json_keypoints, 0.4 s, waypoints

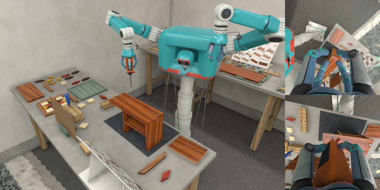R 390 -273 436, -2 1 -100, 78 62 -1, 35, tips 0 -25 122, 26 0 122, 0 23 122, -22 0 122. L 384 242 587, 1 0 -100, 44 90 0, 29, tips 0 21 123, 22 0 123, 0 -21 123, -22 0 123. Base. Camera 1391 413 967, -73 -43 -52, -50 87 -2
{"right": {"points": [392.0, -274.4, 556.2, 368.2, -290.4, 436.5, 411.0, -256.3, 435.9], "thumb": [0.0, -25.4, 121.7], "index": [26.5, 0.0, 122.1], "middle": [0.0, 22.7, 122.2], "ring": [-21.7, 0.0, 122.2]}, "left": {"points": [382.3, 241.8, 707.1, 394.4, 263.7, 587.1, 372.7, 219.3, 587.0], "thumb": [0.0, 21.5, 122.9], "index": [21.7, 0.0, 123.2], "middle": [0.0, -21.4, 123.4], "ring": [-21.7, 0.0, 123.3]}, "base": [0.0, 0.0, 0.000]}

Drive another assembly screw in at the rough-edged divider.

{"right": {"points": [459.4, -215.6, 559.7, 449.2, -233.1, 439.8, 467.1, -197.5, 439.7], "thumb": [-1.0, 7.6, 99.6], "index": [-18.4, 0.0, 86.1], "middle": [0.0, -21.3, 83.1], "ring": [21.3, 0.0, 84.2]}, "left": {"points": [382.0, 242.3, 707.0, 394.0, 264.1, 587.1, 372.4, 219.8, 587.0], "thumb": [0.0, 21.2, 122.9], "index": [21.9, 0.0, 123.2], "middle": [0.0, -21.5, 123.3], "ring": [-21.9, 0.0, 123.4]}, "base": [0.1, 0.0, 0.000]}
